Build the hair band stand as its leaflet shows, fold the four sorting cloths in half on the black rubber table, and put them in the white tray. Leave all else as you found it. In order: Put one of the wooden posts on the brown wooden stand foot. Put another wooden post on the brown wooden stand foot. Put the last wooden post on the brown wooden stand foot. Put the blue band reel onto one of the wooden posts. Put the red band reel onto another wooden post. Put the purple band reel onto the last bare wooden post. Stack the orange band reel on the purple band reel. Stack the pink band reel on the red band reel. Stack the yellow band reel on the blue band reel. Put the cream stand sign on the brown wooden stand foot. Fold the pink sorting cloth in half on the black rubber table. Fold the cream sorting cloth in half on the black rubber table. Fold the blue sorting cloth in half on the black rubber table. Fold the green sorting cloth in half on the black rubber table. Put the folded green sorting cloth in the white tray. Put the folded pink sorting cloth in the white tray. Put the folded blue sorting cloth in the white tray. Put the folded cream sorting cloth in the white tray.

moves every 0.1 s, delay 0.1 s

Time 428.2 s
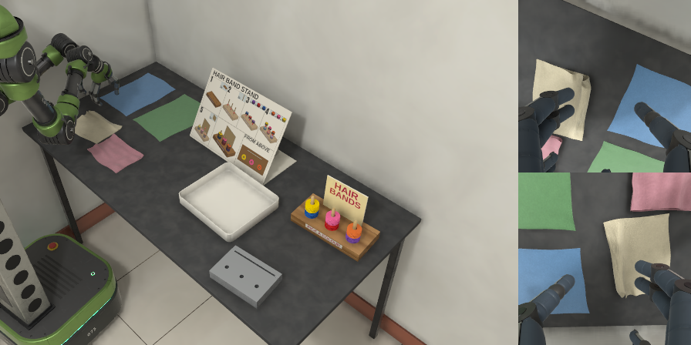C543 R344830707501600501434501425074t500454646i512545647m488545647e326795609 L320829729500600500549499587074t500546646i512455647m488455646e251798655

R523481529499501501500t500510499i500492499m500493499 L522481529t500490499i500507500m500507500
R527478534t500502500i500498500m500498500 L526478534499502501500t500498500i500502500m500502500
R529476537499502501500t500507500i500495500m500495500 L529476537t500493500i500505500m500506500
R530475538t500499500i500500501m500499500 L530475538499502500500t500501500i500501500m500501500
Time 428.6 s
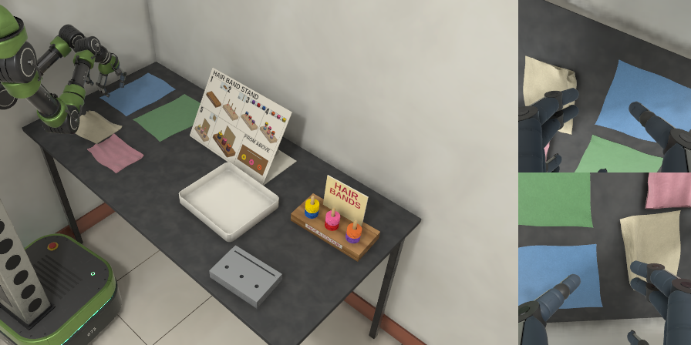C543 R351824716500600499433499426062t500461645i512540646m488540646e328790618 L327824738499600500550501587062t500539645i512460647m488460646e258794663

R530474538500502501500 L530475538500502500500
R530474538500502501500t500499500i500499500m500499500 L530475538500502500500t500501500i500501500m500501500
R530474538 L530474538500502500500
R530474538499502501500t500502500i500497499m500498500 L529474538499502500500m500501500
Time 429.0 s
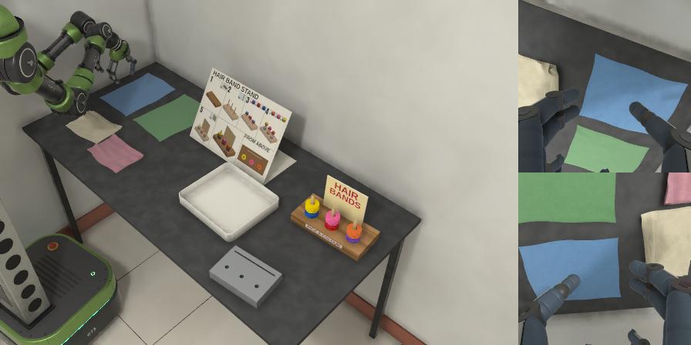C543 R360817728498600498431498427061t500461645i512539647m488538646e333782631 L337817750499600499552502585060t500539645i512461647m488462647e269786675

R528476535t500506500i500496500m500496500 L527476536t500494499i500505499m500504499
R525478532t500502500i500498500m500498500 L524479532500502500500t500498500i500502500m500502500
R519483524500501500500t500506499i500496500m500495500 L519483524t500493499i500505499m500505499
R512487516t500498500i500501500m500501500 L513487516500501500500t500501500i500500501m500500501
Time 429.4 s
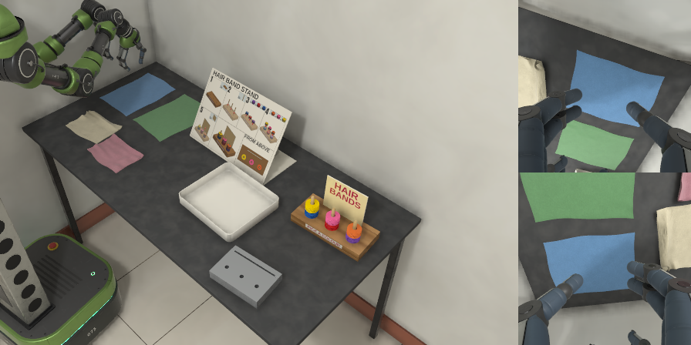C543 R369810740497600497430496428054t500464645i512535646m488535646e339770644 L345810762498600498554503584054t500536645i512464646m488465646e278775686

R507492508t500498500i500501500m500501500 L507492508i500499500
Lt500503501
Li500499500m500499500
hold
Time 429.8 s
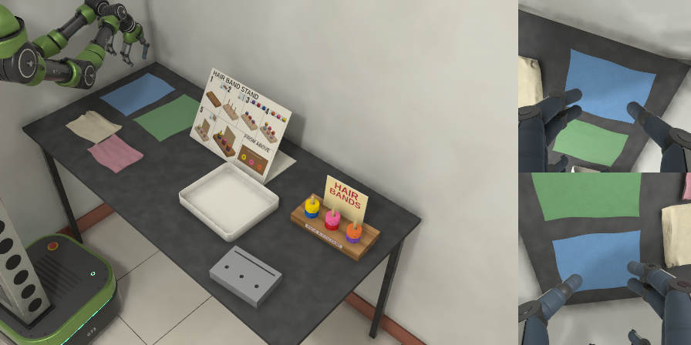C543 R371807743497600497430496429055t500463645i512536646m488536646e341764648 L348807765498600497554503584055t500537645i512464646m488464647e281770690

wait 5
R499500498 L500500499
R499505498e501504501 L500504499e502503501
R500512498e501510502 L500511499e502510501
R500520498e501518502 L499519498e501519501
R500526499e501523502 L499527499e501524501
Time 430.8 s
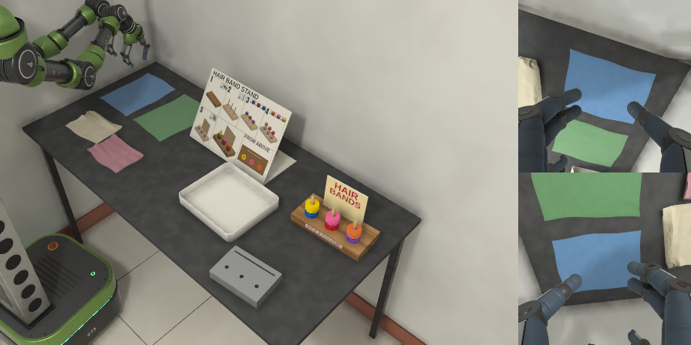C543 R371809743498600497430496429056t500463645i512536646m488536646e341765648 L348809765498600497554503584056t500537646i512464647m488464647e281771690

R500533499e501526501 L500533499e501527501
R500532499e501527501 L500533499e501528501
R500532498e501527501 L500532498e501528501
R500528498e501526502 L499528498e501527501
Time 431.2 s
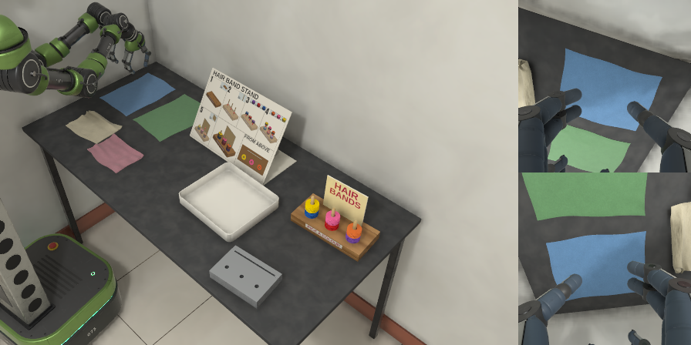C543 R371819743497600497430496429056t500463645i512536646m488536646e341774648 L348818765498600497554503584056t500537646i512464647m488464647e281780690

R499527498e501526502 L499527498e501526501
R499525499e501525502 L499525499e501526502
R499526499e501526502 L500526499e502526502
R500528499e501526502 L500528499e502527502
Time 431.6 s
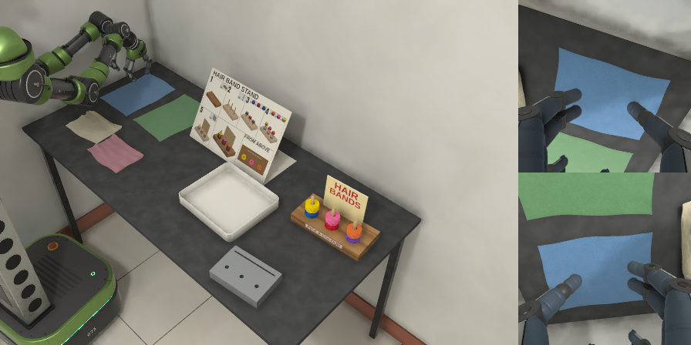C543 R371828743497600497430496429056t500463645i512536646m488536646e341783648 L348828765498600497554503584056t500537646i512464647m488464647e281789689

R500529499e501527502 L500529499e501527501
R500528499e501526502 L500528499e501527501
R500527499e501526502 L499527499e501527501
R500527499e501526502 L499527499e501527501
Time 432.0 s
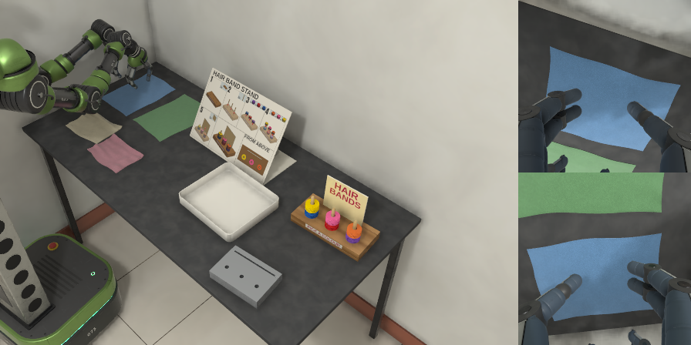C543 R371837743498600497430496429056t500463645i512536646m488536646e341792648 L348837765498600497554503584056t500537646i512464647m488464647e281798689

R500528498e501527502 L499528499e501527501
R500526498e501527502 L500527499e502527502
R500522498e501526502 L500522499e502526502
R499515499e501519502 L500514499e502519502
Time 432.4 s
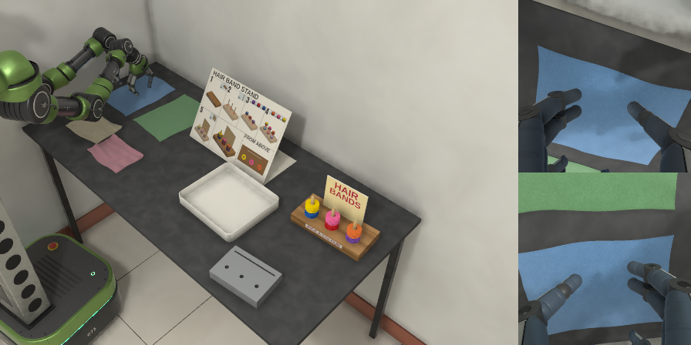C543 R371846743498600497430496429056t500463645i512536646m488536646e341801648 L348846765498600497554503584056t500537646i512464647m488464647e281807689

R499507499
hold
hold
hold
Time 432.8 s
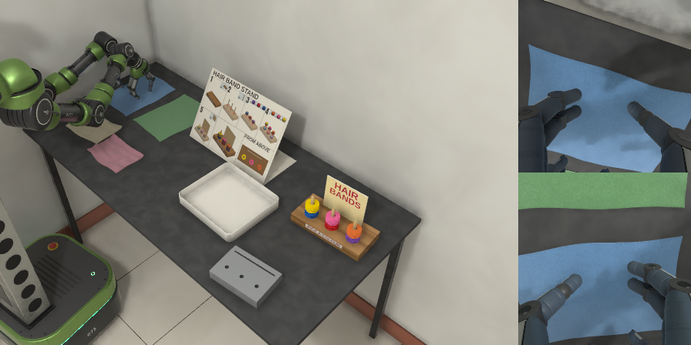C543 R371849743498600497430496429056t500463645i512536646m488536646e341806648 L348849765498600497554503584056t500537646i512464647m488464647e281812690

hold
R500504499 L500503499
R500507499 L500507498
R499512498 L499512497
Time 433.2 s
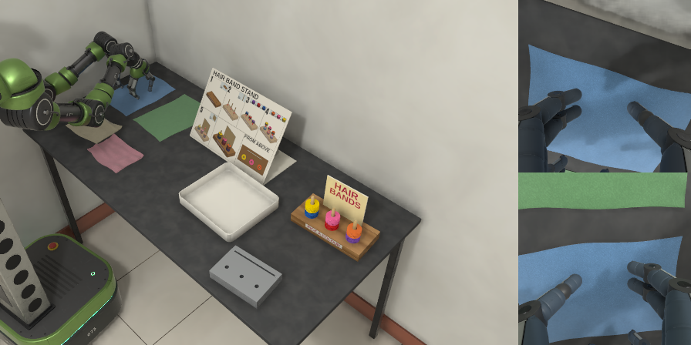C543 R371849743498600497430496429056t500463645i512536646m488536646e341806648 L348849765498600497554503584056t500537646i512464647m488464647e281812690

R499515498 L499516497500499500500
R499516498 L499516497
R499515499 L500515498
R500513499 L500513499
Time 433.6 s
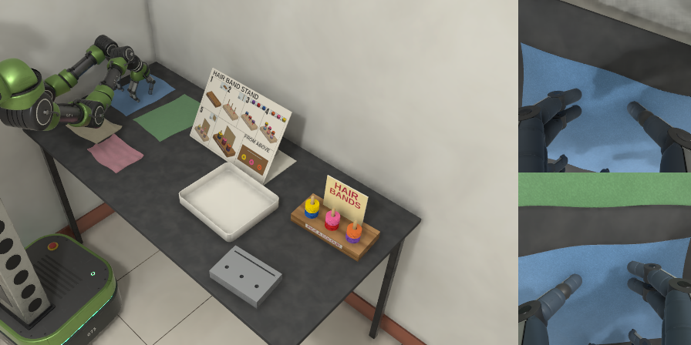C543 R371854743497600497430496429056t500463645i512536646m488536646e340807647 L348854764498600497553503585056t500537646i512464647m488464647e281813689

R500511499 L500511499
R500509498 L500509499
R500506499 L499506499
R499506498 Lt500501500
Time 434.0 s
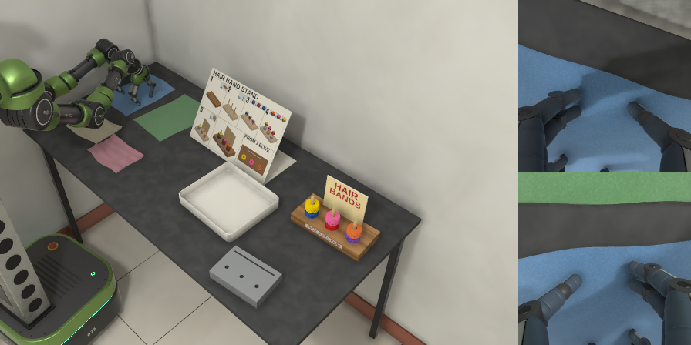C543 R371857743498600498430497429055t500464645i512536646m488536646e340807647 L348857764498600498553503585055t500536646i512464647m488464647e281814688

hold
Rt500499501 L499505499
hold
hold
R500505499t500503500i500497500m500497500 L500505499t500497500i500503500m500503500
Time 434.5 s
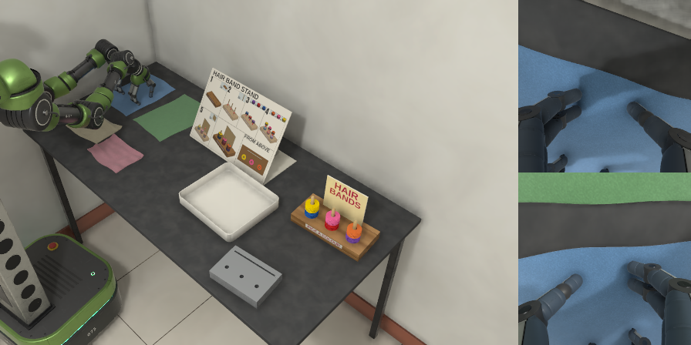C543 R371857743498600499430498429055t500464645i512536646m488536646e340808647 L348858764499600499553502585055t500536645i512464647m488464647e280814688

R501505499t500511498i500491499m500491499 L500505500t500488498i500509499m500509499
R501505500t500522495i500483497m500483497 L500505501t500477494i500518496m500518496
R501505500t500533488i500475493m500475493 L500505501t500466488i500527493m500528493
Rt500530489i500478494m500479494 L500504501t500470488i500526493m500527492
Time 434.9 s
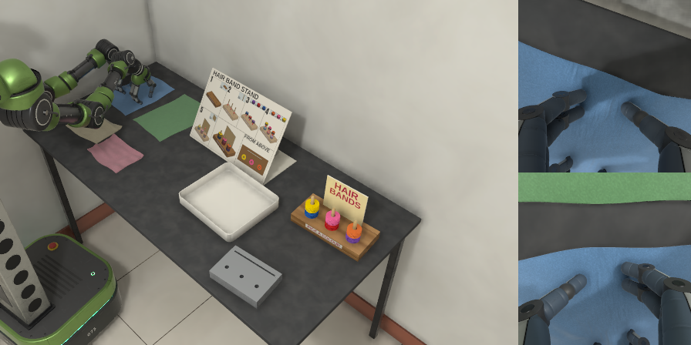C543 R372858743498600499430498429034t500474643i512525645m488525645e340807647 L348858764498600498553503585034t500523642i512472645m488470645e281813689

R501502500t500517494i500486497m500487497 L501502502t500484494i500517496m500520495
R502500501t500499502i500499501m500499501 L501500502t500501502i500502501m500505500
R502499500t500486508i500509504m500510504 L501499501t500514508i500492504m500492504
R502500500t500476510i500516505m500517506 L501499501t500524510i500484505m500484505
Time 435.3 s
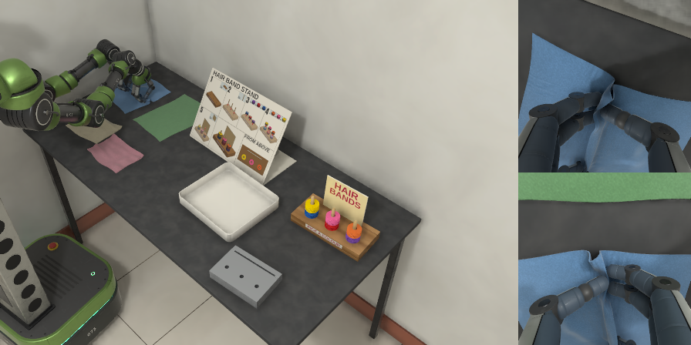C543 R372859744498600497430496429000t500494637i512511642m488510642e341806648 L349859765498600497553503585000t500505636i512489642m488489642e281813689

R502500500t500483507i500513505m500514505 L501500502t500518508i500486505m500486505
R502502500t500484505i500514504m500514504 L500501501499500501500t500515504i500484504m500485504
R502504501499500501500 L501503502t500511504i500490503m500491503
R502504501t500489503i500508502m500508502 Lt500510503i500492502m500492502
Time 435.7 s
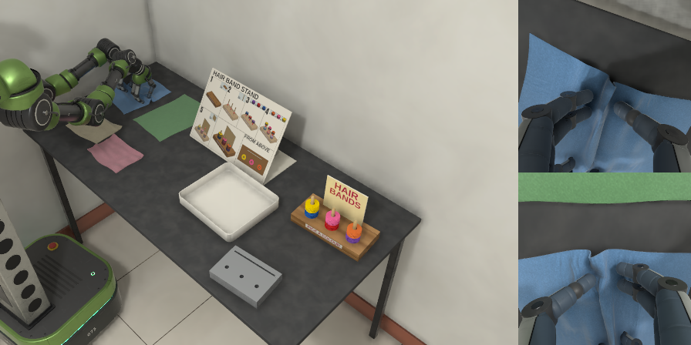C543 R372858744498600498430497429027t500479644i512523646m488524646e341805649 L349858766498600497553503585028t500521644i512476646m488476646e282812690

R502505501t500494502i500503501m500503501 L501504502t500506502i500497501m500497501
Rt500502500i500495499m500495499 Lt500497500i500506499m500506499
R502505501t500508498i500489497m500489497 L501505502t500490497i500512497m500512497
Rt500512496i500486496m500486496 Lt500487496i500515496m500515496
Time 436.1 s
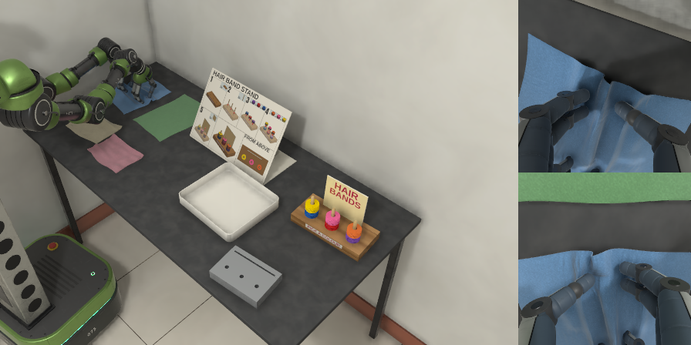C543 R373858745497600497430496429028t500480644i512525647m488525647e342804650 L349858766498600497553504585029t500521644i512474647m488474647e282810691

Rt500509497 Lt500490497i500510497m500511497
Rt500504500i500496500m500496500 Lt500498500i500506499m500507499
Rt500499502i500500501m500500501 Lt500503502i500501501m500505500
Rt500497503i500502502m500502502 Lt500505503i500498502m500504501
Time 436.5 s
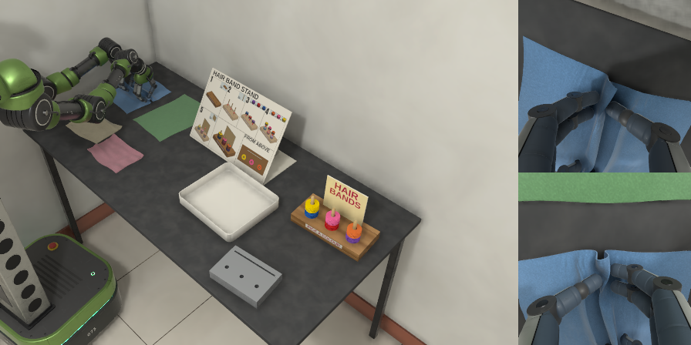C543 R374858745497600497430496429009t500488642i512515644m488514644e342803650 L350858767497600496553505585011t500511642i512486644m488480645e283810691

Lm500503500
Ri500501501 Lt500502501i500499501m500504500
Rm500501501 Lt500498500i500502500m500507499
Rt500499501i500499500m500499500 L500503500t500497499i500503499m500508499
R500503499t500504499i500495499m500495499 Lt500490496i500508497m500513497
Rt500510496i500491497m500491497 Lt500486494i500512496m500517495
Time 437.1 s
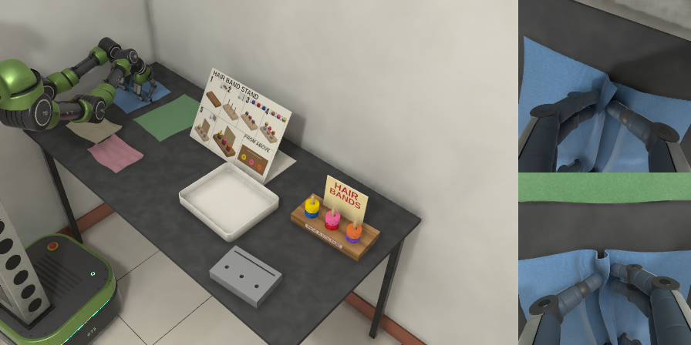C543 R374858745497600497430496429009t500488643i512515645m488514645e342803650 L350858767497600496553505585011t500511643i512486645m488480646e283810691

Lt500489495
Rt500506499i500495499m500496499 Lt500496499i500505499m500511497
Rt500499501i500498500m500499500 Lt500500501i500502500m500505499
Rt500502500i500495499m500497499 Li500503500m500505500
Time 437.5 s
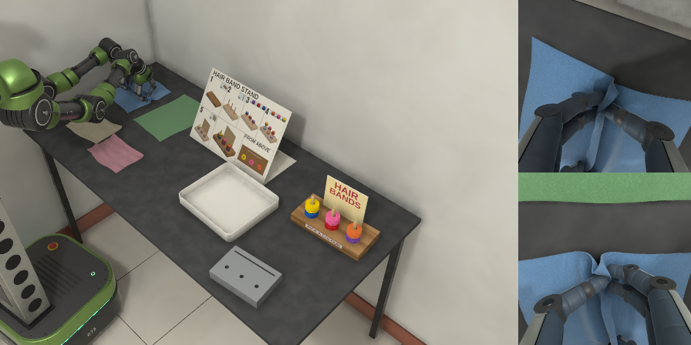C543 R374858745497600497430496429000t500494641i512511644m488509644e342803650 L350858767497600496553505584000t500505641i512491644m488488644e283810691

Rt500502500m500497500 L500501501
R500501499t500507497i500491498m500493498 Lt500494497i500507497m500510497
Rt500511495i500488496m500490496 Lt500490495i500510496m500512496
Rm500490496 Lt500491496i500509497
R501502500i500488495m500490496 Lt500491496i500509497m500512496
Rt500511495i500487495 L500501501t500489495i500511496m500513495
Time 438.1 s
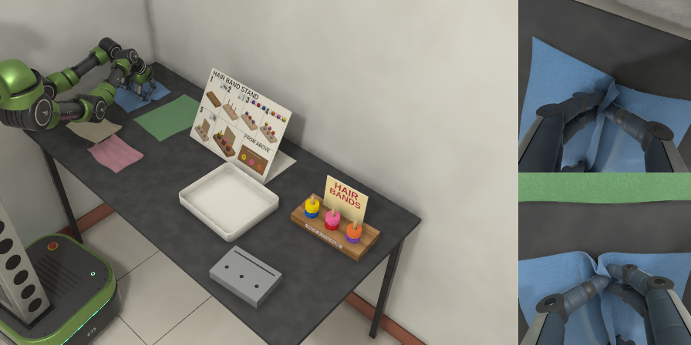C543 R374858745497600497430495429000t500496641i512510645m488508644e342803650 L350858767497600496553505584000t500505641i512491644m488489645e283809691

Li500512495m500513495
Rm500489496
Rt500511494 Lt500488494m500514495
Rm500489495
R501501500i500486495m500489495 L500501501
hold
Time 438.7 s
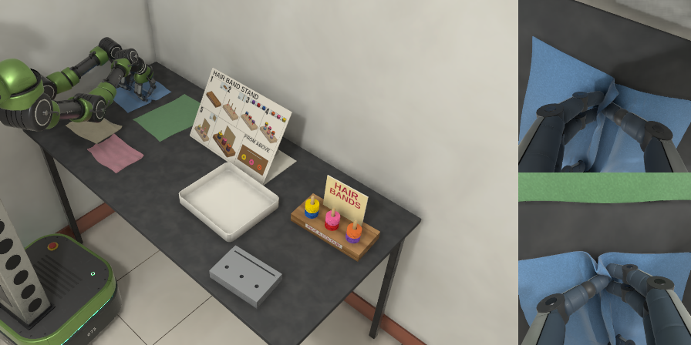C543 R374858745497600497430495429000t500496641i512510645m488508645e342802651 L350858767497600496553505584000t500504642i512491645m488490645e283809692

hold
Rt500512494i500486494
hold
hold
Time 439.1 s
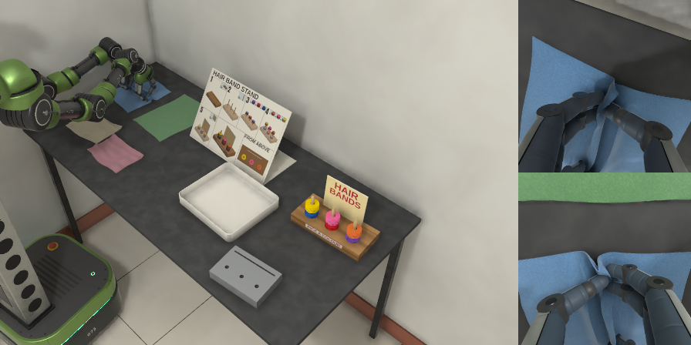C543 R374858745497600497430495429000t500496642i512510645m488508645e342802651 L350858767497600496553505584000t500504641i512491645m488490645e283809692

hold
R501500499m500488495 L500500501
R501499499 L499498501
R500495499501499499500 L499495501501499499500
R500491498501498499500 L499491501502499499500
R499486498502498498500 L499485500502498499500i500513495
R500482498502498498500 L499481499503498499500
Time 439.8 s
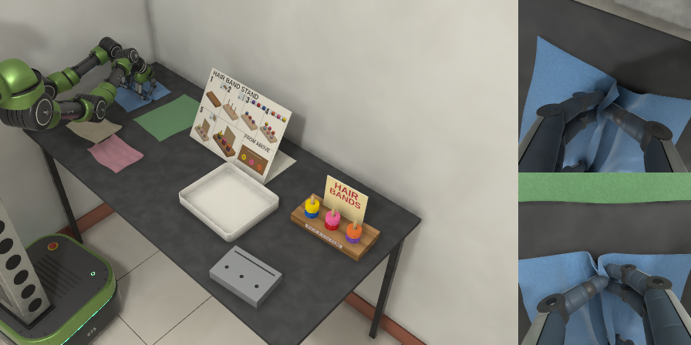C543 R374857746497600497430496428000t500496642i512509645m488507645e342803650 L350857768498600497553504585000t500504642i512491645m488491645e283810691

R501479498502498498500 L500478498503498499500m500513494
R503476498502498498500 L501476499503498499500t500488494i500513494
R505472499503497498500 L504472499503498498500
R506468499503497497500 L506468499503498498500
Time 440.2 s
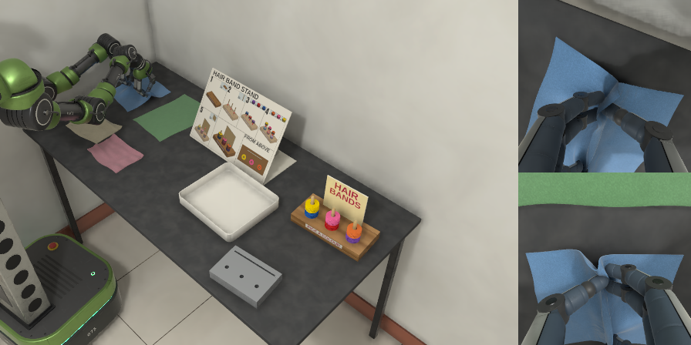C543 R374851746499600499432499427000t500496642i512509645m488507645e342804649 L351851768499600500551501586000t500504642i512491645m488491645e283810691

R509463499503498497500 L508463500504497498500
R511460500503498497500 L510459500504497498500
R514459502504498497500 L513459502504498498500
R517461505504498497500 L516460504504498498500
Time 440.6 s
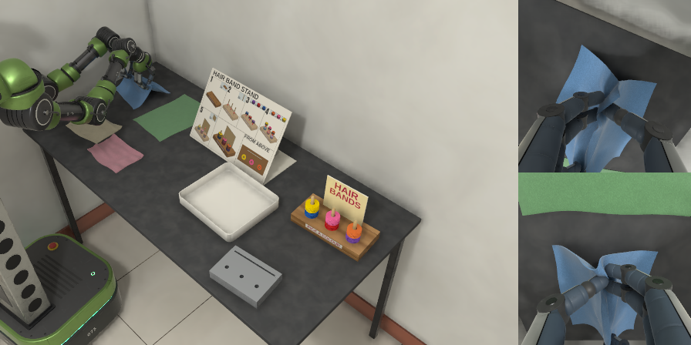C543 R377841746502600503434503425000t500496642i512509645m488507645e343804649 L353841768501600503549496587000t500504642i512491645m488491645e285808691

R520465508504499497500 L519465507505499498500
R522469510504499496500 L522468510505499497500
R523473512504500496500 L522473512505500497500
R522478512503500497500 L521477512504500497500
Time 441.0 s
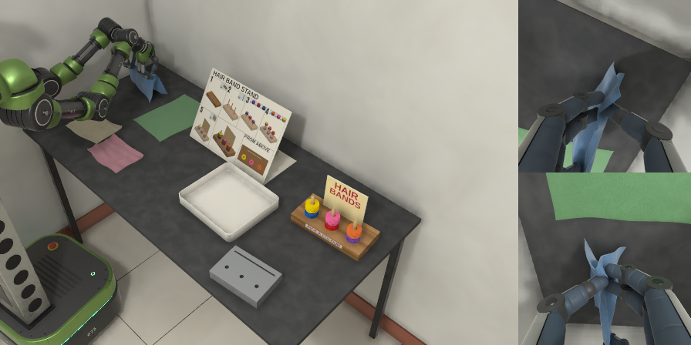C543 R383829748505600507436509424000t500496642i512509645m488507645e345800651 L359830770504600508547491588000t500504642i512491645m488491645e289803693

R518483510503500498500 L517482510503500498500
R513488507502500498500 L512487507
R507493503 L507492504502500499500
hold
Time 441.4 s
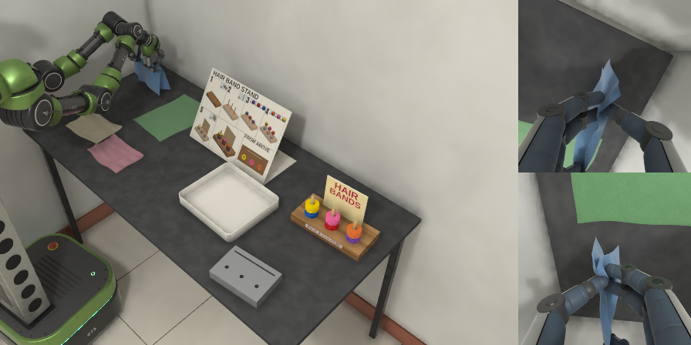C543 R389824752508599510436513424000t500496642i512509645m488507645e348795654 L365824774506599511547487587000t500504642i512491645m488491645e293796695

L500498500
R500498499
hold
hold
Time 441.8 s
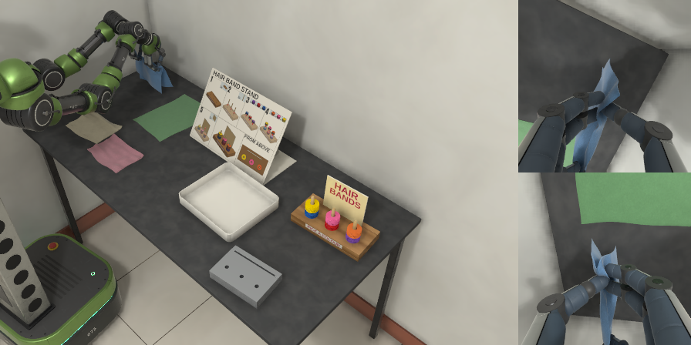C543 R390823753509599510436514424000t500496642i512509645m488507645e348794654 L366823774507599513547486587000t500504642i512491645m488491645e293795695

hold
hold
hold
hold
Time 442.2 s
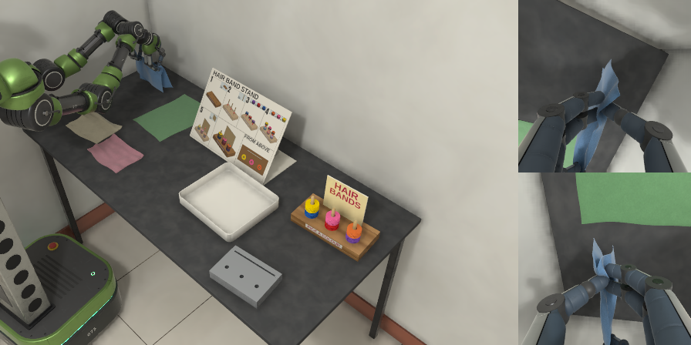C543 R390823753509599510436514424000t500496642i512509645m488507645e348794654 L366823774507599513547486587000t500504642i512491645m488491645e293795695

hold
hold
hold
hold
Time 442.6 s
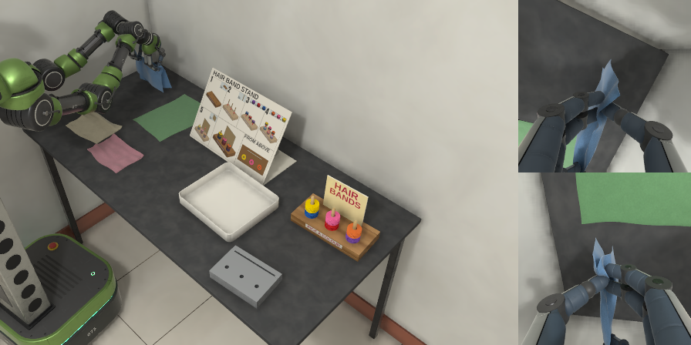C543 R390823753509599510436514424000t500496642i512509645m488507645e348794654 L366823774507599513547486587000t500504642i512491645m488491645e293796695

hold
hold
hold
hold
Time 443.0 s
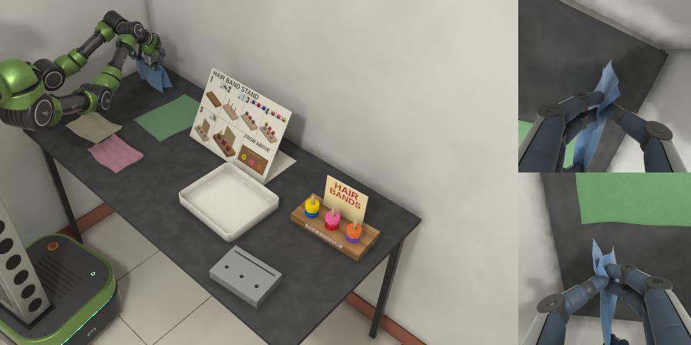C543 R390823753509599510436514424000t500496642i512509645m488507645e348794654 L366823774507599513547486587000t500504642i512491645m488491645e293796695

hold
hold
hold
hold
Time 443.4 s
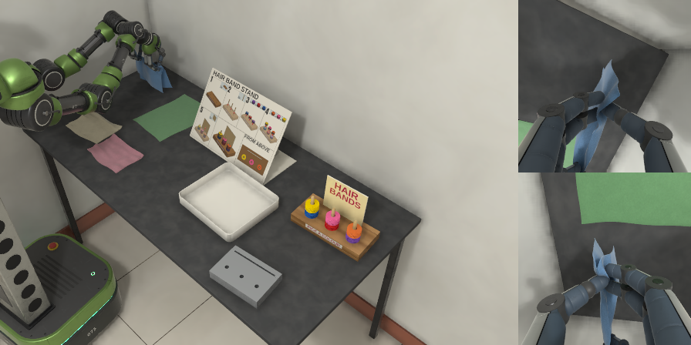C543 R390823753509599510436514424000t500496642i512509645m488507645e348794654 L366823774507599513547486587000t500504642i512491645m488491645e293796695

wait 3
R500500499e501496500 L499500499e501494501
Re501492499 Le500491500
Re500488498 Le499487500
R499500498e500485497 Le499484499
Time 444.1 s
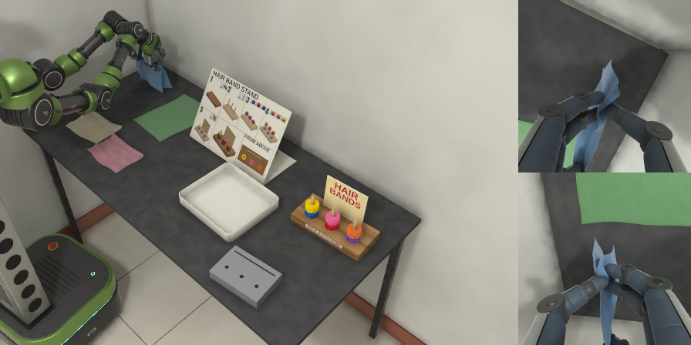C543 R390823753509599510436514424000t500496642i512509645m488507645e348794654 L366823774507599513547486587000t500504642i512491645m488491645e293795695

Re500483497 Le498481499
Re500481497 Le498479499
R500500498e500480497 L499499499e498479499
Re500480498 Le499479499
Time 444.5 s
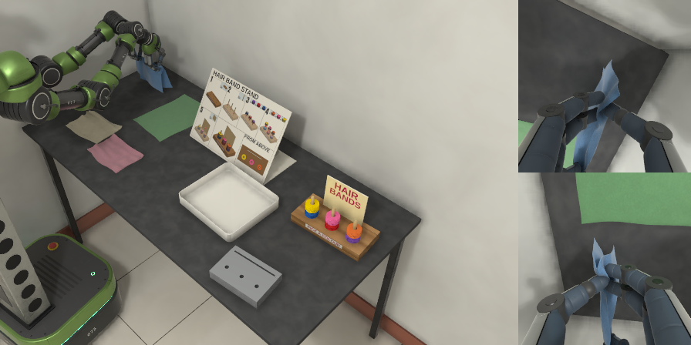C543 R390823753509599510436514424000t500496642i512509645m488507645e348789653 L366823774506599513547486587000t500504642i512491645m488491645e292790694

Re501482499 L499499499e499482500
R500498499 Le500485500
hold
hold
